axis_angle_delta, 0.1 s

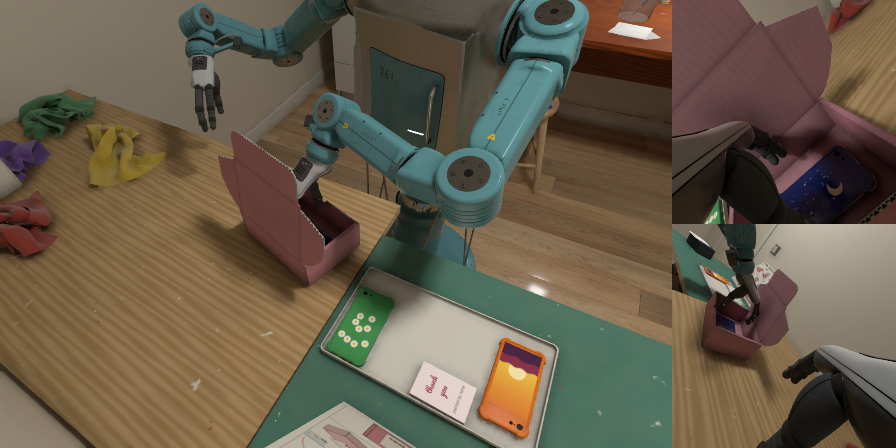R 438 -333 153, 17 20 -97, 62 74 26, 96, tips 15 -12 123, 21 102 126, 4 106 125. L 462 6 75, 2 0 -100, -100 -1 -2, 82, tips 15 2 125, 21 -95 125, 4 -95 125. Base. Camera 757 484 664, -42 -52 -75, -73 68 -6

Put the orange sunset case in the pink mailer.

right position: 0.0 0.0 0.0; thumb: 0.0 0.1 0.0; index: 0.0 0.4 -0.1; middle: 0.0 0.0 0.0
left position: -0.5 1.8 3.3; rotation: 0.17 0.17 -0.97 2.1; gripper: 8.2; thumb: 0.0 0.0 0.0; index: 0.0 0.1 0.0; middle: 0.0 0.0 0.0
base: 0.0 0.0 0.0
